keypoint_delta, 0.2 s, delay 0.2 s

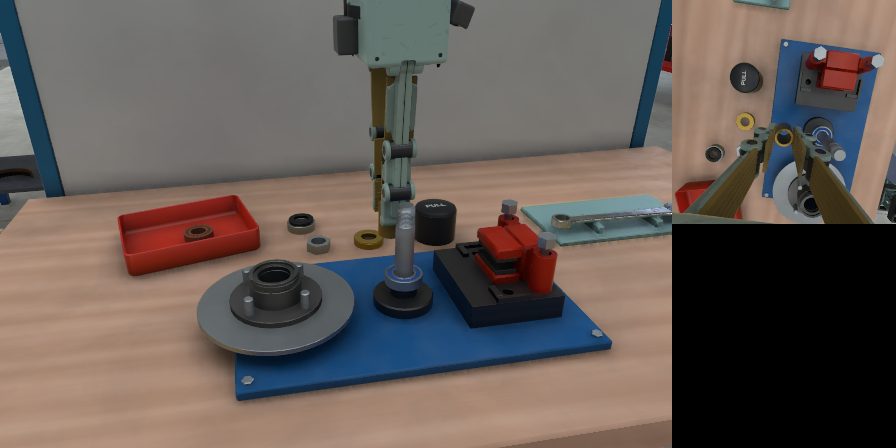R 58 265 603, 0 100 0, 16 0 -99, 29. Camera 372, -1 44 90, 100 3 0

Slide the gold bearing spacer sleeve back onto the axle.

R503414474500499494499499503
